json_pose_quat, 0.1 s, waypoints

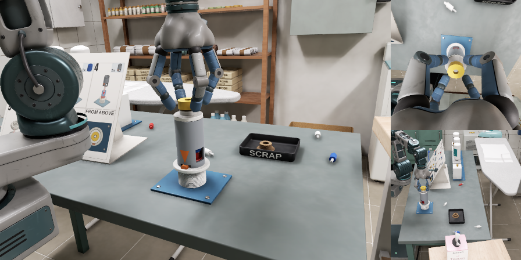R 392 -224 190, 1 0 -100, -61 -79 0, 53, tips 0 -36 157, 35 0 158, 0 36 158, -36 0 157. Base. Camera -99 -521 328, 82 47 -33, 48 -87 -5
{"arm": {"position": [0.392, -0.224, 0.190], "rotation": [0.000, -0.947, 0.321, -0.003], "gripper": 0.053, "thumb": [0.000, -0.036, 0.157], "index": [0.035, 0.000, 0.158], "middle": [0.000, 0.036, 0.158], "ring": [-0.036, 0.000, 0.157]}, "base": [0.000, 0.000, 0.000]}

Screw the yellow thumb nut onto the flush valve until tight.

{"arm": {"rotation": [0.000, -0.999, -0.045, -0.001], "gripper": 0.054, "thumb": [0.000, -0.035, 0.157], "middle": [0.000, 0.037, 0.158]}, "base": [0.001, 0.000, 0.000]}
